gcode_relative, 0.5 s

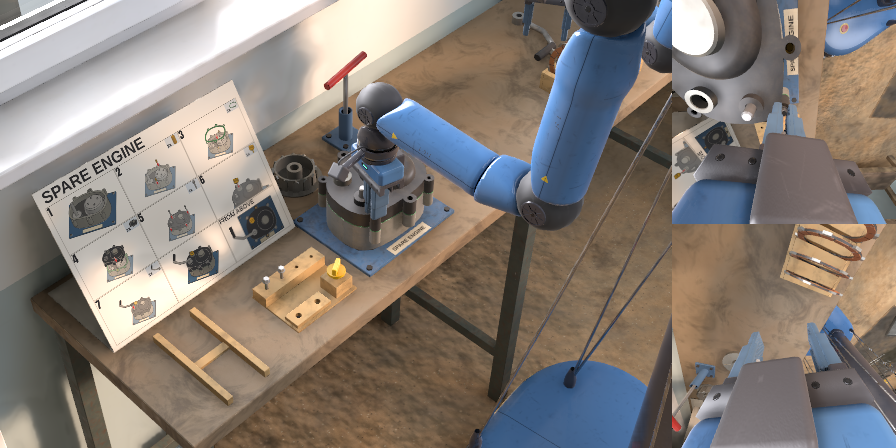R 440 -356 187, 0 0 -100, -91 -42 0, 64. L 429 214 120, 0 1 -100, -94 35 1, 9. Base. Camera -382 1313 1402, 46 -56 -70, -78 -63 0

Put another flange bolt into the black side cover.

T2 G91 G1 X0.6 Y0.9 Z10.1 A0.0 B0.0 C0.0 S18.5
